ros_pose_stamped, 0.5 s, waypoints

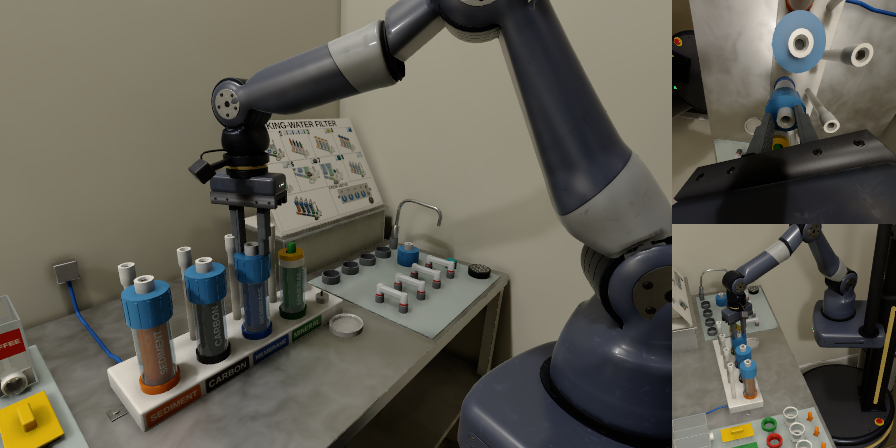R 475 327 197, 0 0 -100, 73 69 0, 31. Base. Camera -82 498 418, 82 -49 -31, -51 -86 1
pose: {position: {x: 0.4751, y: 0.3273, z: 0.1966}, orientation: {x: 0.396, y: 0.918, z: 0.000, w: 0.003}}
gripper: {position: 0.0312}
base: {forward: 0.0000, left: 0.0000, turn_left: 0.000}

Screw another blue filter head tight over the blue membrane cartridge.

pose: {position: {x: 0.4758, y: 0.3265, z: 0.1960}, orientation: {x: 0.735, y: 0.678, z: 0.000, w: 0.003}}
gripper: {position: 0.0000}
